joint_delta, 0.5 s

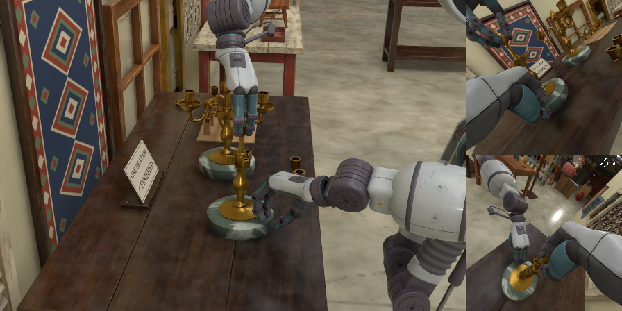R joints 95 17 -97 101 97 -48 -25, 506 217 256, -1 -1 -100, -24 97 -1, 18, tips 17 39 152, 32 75 154, 5 79 154. L joints -21 35 2 124 50 -29 -24, 430 261 47, 36 -18 -91, -80 44 -41, 14, tips 21 -41 153, 30 -75 155, 6 -75 155. Torso joints 548. Camera 371 1400 741, 12 -90 -43, -99 -14 1

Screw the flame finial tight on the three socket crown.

R515506482525422534642484t511539483i498476490m501487495 L508500494490500493502503t500500500i500500500m499495503
